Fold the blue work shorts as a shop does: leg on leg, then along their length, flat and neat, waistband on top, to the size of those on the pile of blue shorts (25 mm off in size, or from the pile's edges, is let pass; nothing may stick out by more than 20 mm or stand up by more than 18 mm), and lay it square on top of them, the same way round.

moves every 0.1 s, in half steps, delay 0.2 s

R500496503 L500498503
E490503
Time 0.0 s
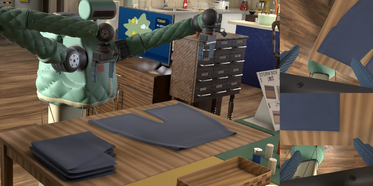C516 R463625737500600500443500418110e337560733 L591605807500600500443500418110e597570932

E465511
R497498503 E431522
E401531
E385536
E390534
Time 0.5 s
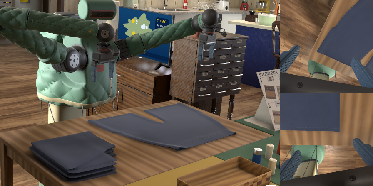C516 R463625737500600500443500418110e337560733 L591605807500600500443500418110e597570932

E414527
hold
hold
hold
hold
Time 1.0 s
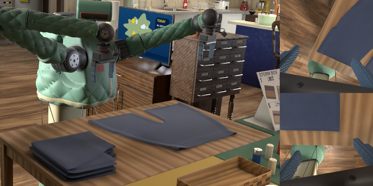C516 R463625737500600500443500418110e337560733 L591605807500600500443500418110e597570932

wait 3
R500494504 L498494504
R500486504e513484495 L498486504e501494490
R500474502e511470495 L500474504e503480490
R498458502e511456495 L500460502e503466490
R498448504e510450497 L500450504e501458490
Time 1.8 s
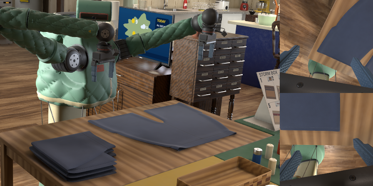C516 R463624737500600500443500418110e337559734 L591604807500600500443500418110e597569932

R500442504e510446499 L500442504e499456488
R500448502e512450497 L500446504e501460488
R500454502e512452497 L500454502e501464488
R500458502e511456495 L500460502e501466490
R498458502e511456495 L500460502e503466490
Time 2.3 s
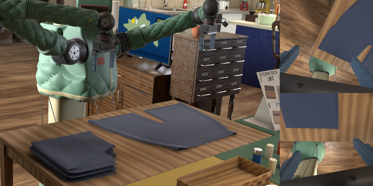C516 R463611737500600500443500418110e337545734 L591591808500600500443500418110e596556932

R498456504e511454495 L500456504e503464490
R498454504e512450497 L500454504e501460490
R500454504e513452495 L498454504e501462490
R500460504e513456493 L500460504e503466490
R500472502e513460491 L500472504e505470491
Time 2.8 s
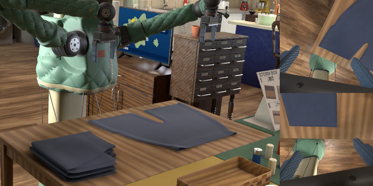C516 R463601737500600500443500418110e336536734 L591581807500600500443500418110e596547932

hold
hold
hold
hold
R498494504
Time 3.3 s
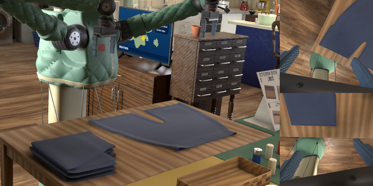C516 R463596737500600500443500418110e337530733 L591576807500600500443500418110e597540932

hold
B502494500
B504485500
B507474500
B509464500
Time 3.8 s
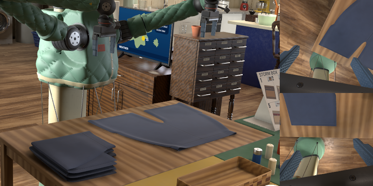C516 R462595736500600500443500418110e336530731 L591575807500600500443500418110e596540929

B512457499
B513452499
B513450499
B513450500
B513453500
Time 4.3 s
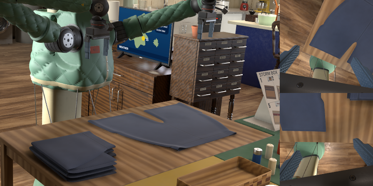C516 R454596714500600500443500418110e327530709 L583575784500600500442500418110e588540907

B511457499
B509465499
B507475499
B504487500
hold
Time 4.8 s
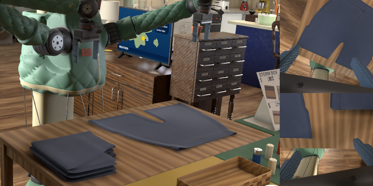C516 R447596694500600501442500418110e321529691 L575575764500600501442500418110e581540890

hold
hold
hold
hold
L497506508
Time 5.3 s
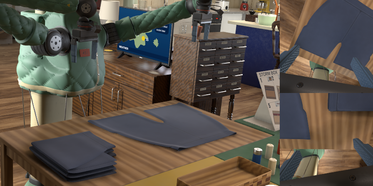C516 R446595692500600500442500418110e319530688 L575575762500600500442500418110e580540886

R499496506 L500516522500502500495
L500528534
L498538540498504500489
L495552546500504500500
L495560550500506500494e510532537
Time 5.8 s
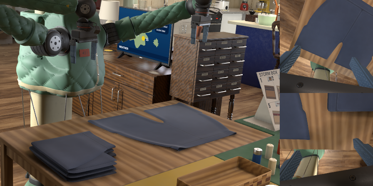C516 R446595692500600500442500418110e320529688 L574580766500600500441500419099e582544892

R498498500 L494566556500506500500e509536547
L493570562500506500494e508542551
L493574564500506500500e506542551
L493574564500508500494
L493572564500508502500
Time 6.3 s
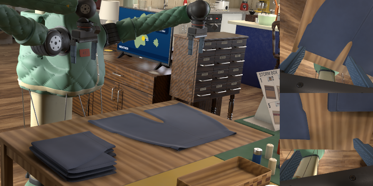C516 R446595691500600500442500418110e319530688 L573596778500600500438500422087e583551904

L493574562500506502494
L493572562500506500500
L493574562500506500494e496540552
L493574564500508500500e493536549
L491574563500508500494
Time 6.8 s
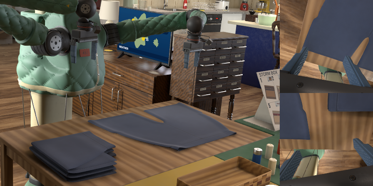C516 R446595692500600500442500418110e319530688 L571616794500600500433500426075e584563920

L493574564500506500500
L493572562500506500494
L494570558500506500500
L494566554500506500497e487532545
L495554546500504500500e488524537
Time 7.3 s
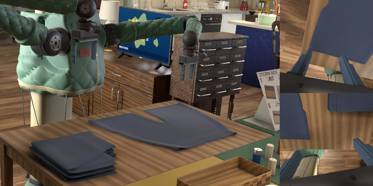C516 R446595692500600500442500418110e319530688 L569637810500600500428500431057e580574936

L496542540500504500500e489522529
L495532530500504500500e492516517
L496522520
L499510510
L500502504500500500497
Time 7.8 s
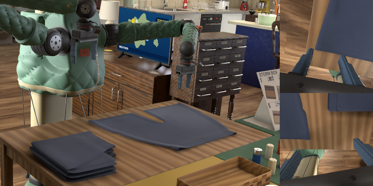C516 R446595692500600500442500418110e320530688 L568652822500600500425500434054e576581947

hold
hold
hold
hold
hold
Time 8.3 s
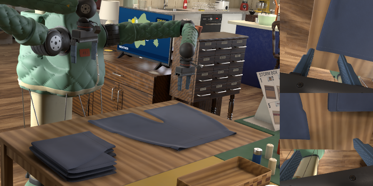C516 R446595692500600500442500418110e320530688 L568653823500600500425500434051e576581947

hold
hold
L498496504
L498494504
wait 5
R498498500
R496500498502502498500
R496502496502504496500
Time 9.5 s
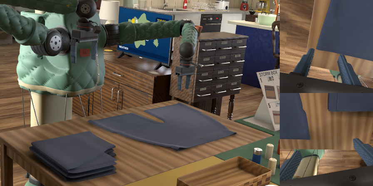C516 R446595692500600500442500418110e320530688 L568653823500600500425500434051e576581948

R495502493504504496500
R495502491504504496500
R495504489504504496500
R497506490505506494500
R497508490507506495500
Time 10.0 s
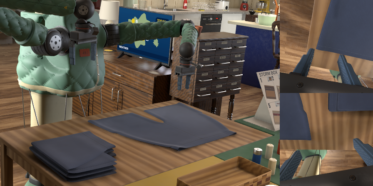C516 R445596689503600504440505420110e317535686 L568653823500600500425500434051e576581948

R495508487509506495500
R496510485509508495500
R496512485509508493500
R498516486511508493500
R500516484511508493500
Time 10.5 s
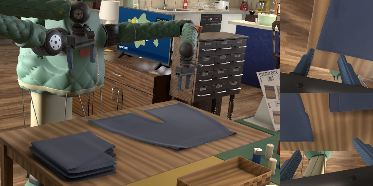C516 R445599685508599511435513425110e313545684 L568653823500600500425500434051e576581948

R500520484511510493500
R502522484513510491500e496556481
R504524486513508491500e496564479
R505526487513508491500e502562480
R509528487515508492500e506566479
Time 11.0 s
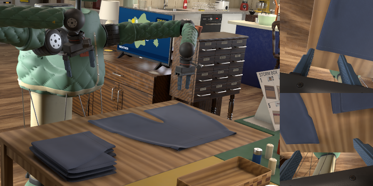C516 R445605681516597520431525432110e311557681 L568653823500600500425500434051e576581948

R511530489517508494500e509570477 L500498502
R515534492517508494500e513576475
R519536494517506492500e515586475
R523538496517506492500e521596474
R526540499519506494500
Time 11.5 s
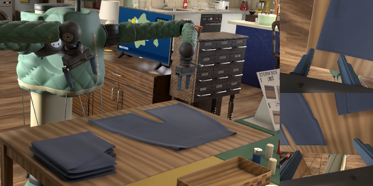C516 R449613677524592532429539442110e311573676 L568653823500600500425500434051e576581948

R532540503519504494500
R538542506519504492500e541610472
R543540511519502494500e545602475
R549538515519502494500
R556540520519502494500
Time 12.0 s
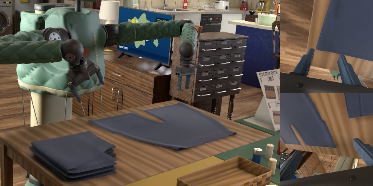C516 R457625676532583546429553453110e316594671 L568653823500600500425500434051e576581948

R560540523519500496500e565596479
R566538523519498496500e573590480
R572536522517498496500e581584481
R579538517514500498500e589576482
R585538509512500497500e596568482
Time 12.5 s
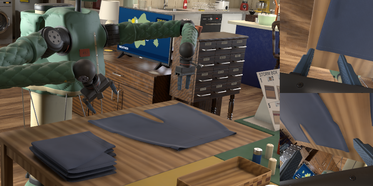C516 R473636681535572560432564464110e330617666 L568653823500600500425500434051e576581948

R594538502510500497500e602560483
R601540499508502499500e608554486
R606538502506502501500e614544486
R610536508504500500500e618536489
R611534512502498500500e622528491
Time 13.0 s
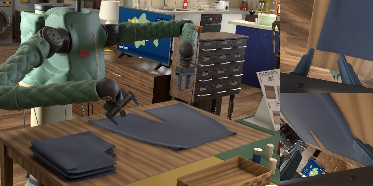C516 R497647682536563568433569472110e354633662 L568653823500600500425500434051e576581948

R613530518500498502500e623516493
R614528523498498502500e627508496
R612524526496498504500e625500500
R611522530494496503500e628492504
R607516532492496503500e626486508
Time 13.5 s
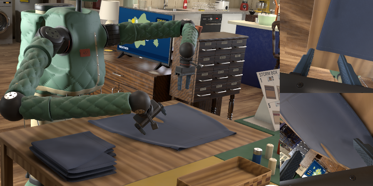C516 R531658686533563571432568471110e391638659 L568653823500600500425500434051e576581948

R603512533490496503500e626476510
R601510535487496505500e621468513
R599506535485496504500e623464519
R595504535483496504500e620460523
R587504530483496506500e614458529
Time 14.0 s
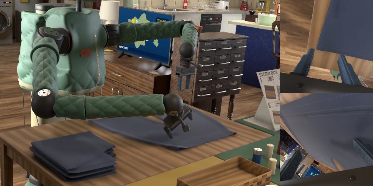C516 R557662694527569567431563464110e415632661 L568653823500600500425500434051e576581948

R581502529481496506500e611450530
R578500527479496506500e609448536
R570500520479498508500e600448539
R565498517479498508500e600448543
R561494513477500508500e592444544
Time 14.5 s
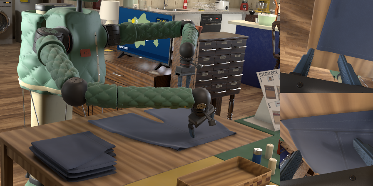C516 R583664703519581555429550450110e447616669 L568653823500600500425500434051e576581948

R555488508477500506500e586446546
R552482504477500506500e579446549
R548480503477500506500e581450553
R544478507477500506500e575456554
R539478512479500506500e570458556
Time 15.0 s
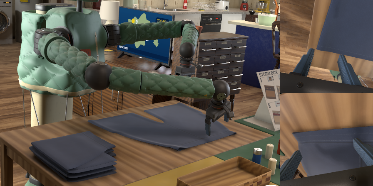C516 R599663706513592538427534441110e467599679 L568653823500600500425500434051e576581948

R532480516481500504500e565468553
R528482521481500504500e559472553
R523486525483500506500e560476557
R521486528485498506500e554482556
R519488528487498505500e552488554
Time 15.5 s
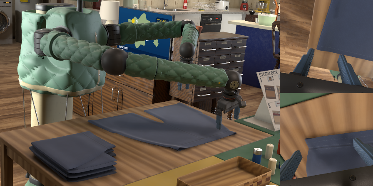C516 R609658710508598521425519436110e480587690 L568653823500600500425500434051e576581948

R517488528487500505500e548488554
R514488524490500503500e547492549
R512488521490500503500e539494547
R510488519490500503500e535500544
R508488519492500503500e537500544
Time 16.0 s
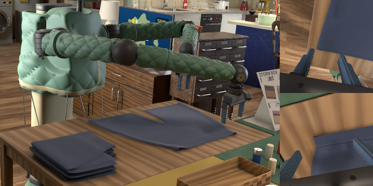C516 R615656717503599510425509434110e488581699 L568653823500600500425500434051e576581948

R506490515494500501500
R505492513494500501500
R503492510494500501500
R503492508496500502500
R502492504496502500500
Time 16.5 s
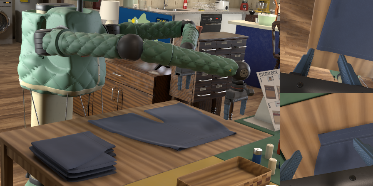C516 R617654721501600503425503434110e491578704 L568653823500600500425500434051e576581948

R500494504e519508524
R498494502498500500500
hold
hold
hold
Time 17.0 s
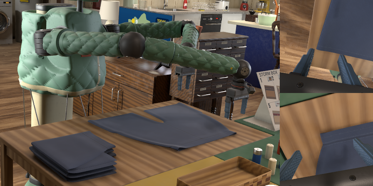C516 R618653722500600500425500434110e493576706 L568653823500600500425500434051e576581948

hold
hold
R492494499
hold
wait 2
E502500
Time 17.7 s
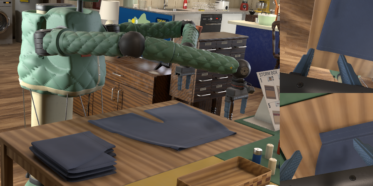C516 R618653722500600500425500434110e493575706 L568653823500600500425500434051e576581948

E520501
E550502
E585503
E613504
E627505
E623505
